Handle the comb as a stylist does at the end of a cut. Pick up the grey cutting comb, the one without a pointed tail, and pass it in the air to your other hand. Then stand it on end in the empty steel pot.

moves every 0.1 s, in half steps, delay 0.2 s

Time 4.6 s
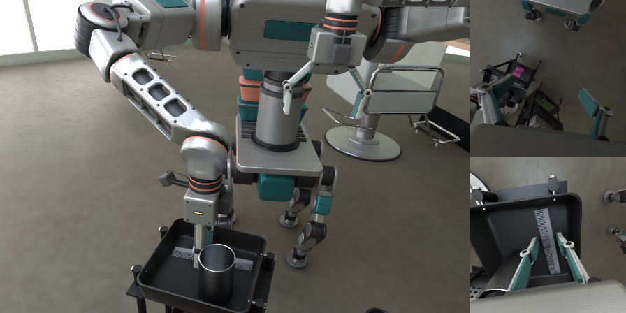C530 R492634378500600500518500598044e433531426 L553566419500600500600500500144e637497421

R500506500500500500488 L500500498500500500460
L500500498500500500460
L500500500500500500460
L500500500500500500460
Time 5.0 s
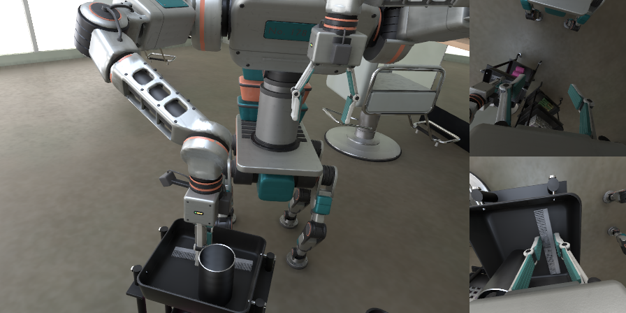C530 R492634378500600500518500598028e433531426 L553566419500600500600500500099e638497421

L500500500500500500477
hold
hold
R500492500 L498502498500498504500
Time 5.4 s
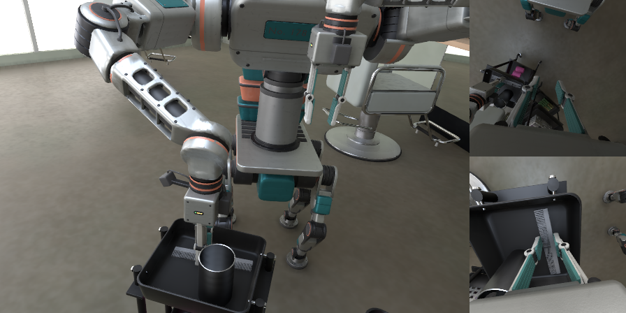C530 R492634378500600500518500598028e433531426 L553566419500600500600500500038e638497421

R500464500 L495508495497496512500
R500428500 L491516493493492521500
R500390500500502500500e483438510 L487520492492488531500
R504386502504512499500e487438510 L483524492489486537500
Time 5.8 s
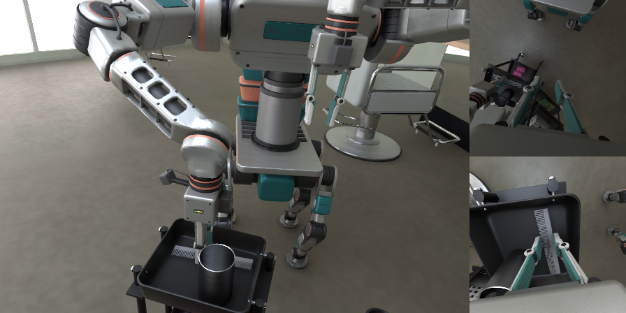C530 R492632379500600500518500598028e433530426 L553567418497600499600503501038e639498420

R504404502510528497500 L479528487491484541500
R510422503513540494500 L478526485489484541500
R512432503515546494500 L476522485489484543500
R517436506515548494500 L473520487489484541500
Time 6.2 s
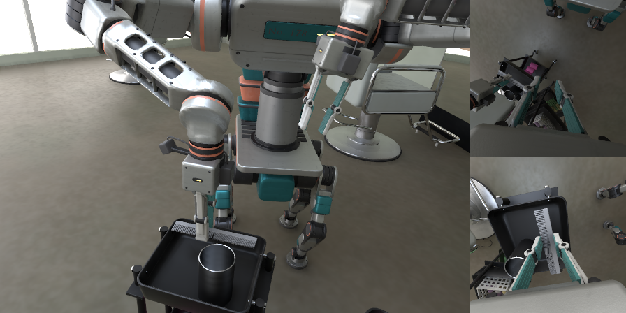C530 R493614379501600502526498596028e431520427 L550571417477597493597524508038e648507420

R521438507515548494500 L474520485489486543500
R527440507515548494500 L474518485489486541500
R531442510515548494500e510468501 L474518485489484543500
R535446510515548494500e508478501 L474516485489484541500e541600523
